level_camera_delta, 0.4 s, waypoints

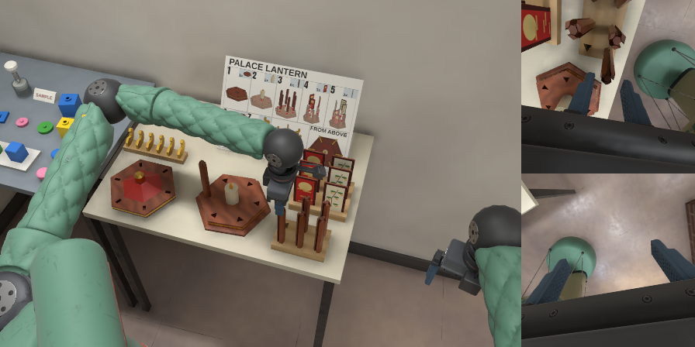R 363 896 434, 0 100 0, 87 0 -50, 110. L 35 1036 744, 0 100 0, -30 0 -95, 36. Base. Camera 1236, -1 78 63, 100 2 0

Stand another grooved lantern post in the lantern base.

R500500500 L500566500499501500500 B500500500
